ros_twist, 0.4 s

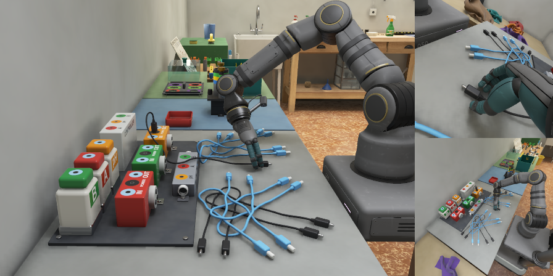R 347 -94 16, -33 1 -94, 2 100 0, 29, tips 12 18 105, 18 60 105, 3 60 105. Base. Camera 476 863 415, 0 -94 -33, -100 0 0

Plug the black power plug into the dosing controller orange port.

twist: {linear: {x: 0.000, y: 0.000, z: 0.000}, angular: {x: 0.00, y: 0.00, z: 0.00}}
gripper: {position: 0.016}
thumb: {thumb_x: 0.000, thumb_y: 0.015, thumb_z: 0.000}
index: {index_x: 0.000, index_y: -0.013, index_z: 0.000}
middle: {middle_x: 0.001, middle_y: -0.018, middle_z: -0.002}
cmd_vel: {linear: {x: 0.000, y: 0.000}, angular: {z: 0.000}}
